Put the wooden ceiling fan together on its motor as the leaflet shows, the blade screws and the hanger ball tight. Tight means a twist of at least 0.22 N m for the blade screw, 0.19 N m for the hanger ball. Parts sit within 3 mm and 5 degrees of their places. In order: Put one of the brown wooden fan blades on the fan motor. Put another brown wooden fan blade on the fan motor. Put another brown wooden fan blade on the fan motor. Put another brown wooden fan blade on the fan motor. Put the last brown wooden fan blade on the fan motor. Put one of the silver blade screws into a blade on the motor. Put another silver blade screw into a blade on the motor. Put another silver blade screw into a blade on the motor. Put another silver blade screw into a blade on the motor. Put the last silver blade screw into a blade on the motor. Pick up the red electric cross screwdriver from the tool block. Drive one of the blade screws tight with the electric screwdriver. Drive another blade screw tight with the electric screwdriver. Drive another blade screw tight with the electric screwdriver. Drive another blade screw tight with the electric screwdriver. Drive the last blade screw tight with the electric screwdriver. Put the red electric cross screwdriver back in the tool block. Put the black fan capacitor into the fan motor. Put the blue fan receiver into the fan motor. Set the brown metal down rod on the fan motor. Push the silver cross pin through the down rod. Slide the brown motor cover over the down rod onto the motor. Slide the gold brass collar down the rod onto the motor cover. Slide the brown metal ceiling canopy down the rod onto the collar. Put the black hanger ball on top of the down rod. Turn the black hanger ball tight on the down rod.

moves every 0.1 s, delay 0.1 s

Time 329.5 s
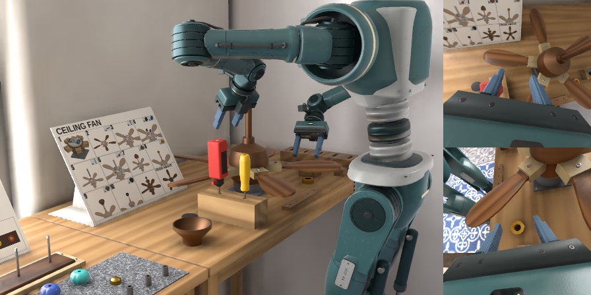C514 R570628724471570434410505544066e646552736 L501584654470582549584499554054e484520563

R502512493 L466484462493500496500e513487452
R501504497500499501500 L466484461493500496500e515493456
L467485460493500496500e517495459
L469487460493501496500e517497464
R500500500 L471489461494501496500
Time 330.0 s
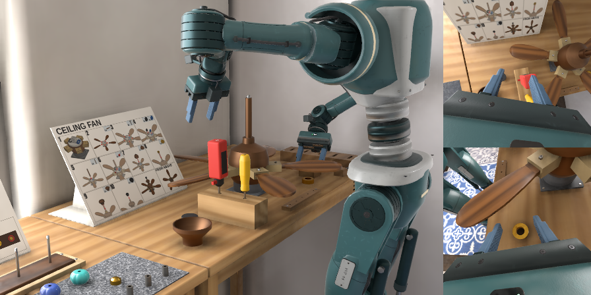C514 R571634719469567433409500541066e646554735 L483576633476589539584499554054e492514538

L474489464494502497500
L479493469495502497500
L484495477496501498500
L491497488
L497499496499500500500
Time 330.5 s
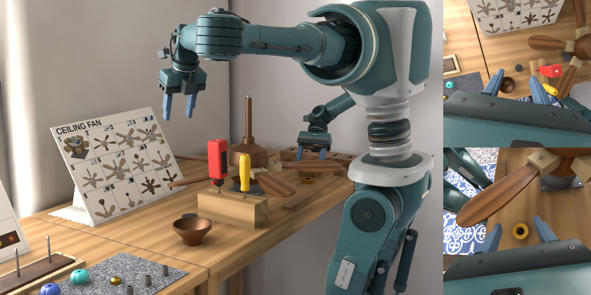C514 R571634719470568433409500541066e646554735 L471571616483594531586499551054e499516526

hold
hold
R500514499
R499528499
R499530499
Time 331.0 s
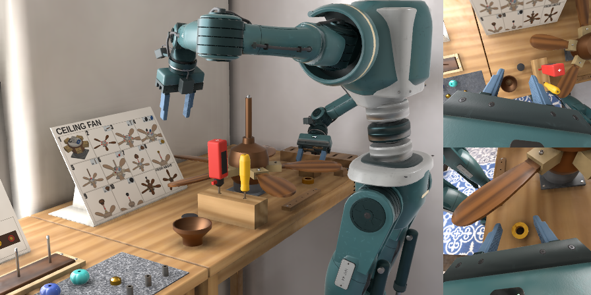C514 R571638719470567433409500541066e645555735 L470571614483594530586499551054e500516525

R500523500
R501513500501501499500
R500504500
hold
hold
